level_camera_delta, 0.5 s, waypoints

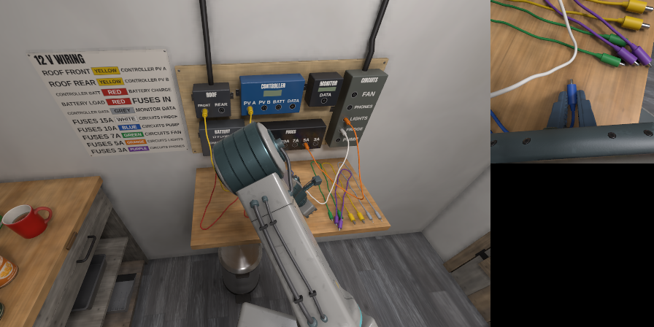R 238 700 502, 50 83 27, 48 0 -88, 13. Base. Head 15 43. Camera 1577, 0 68 73, 100 0 0

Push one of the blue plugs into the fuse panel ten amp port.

R506476503500500500494 B500500500
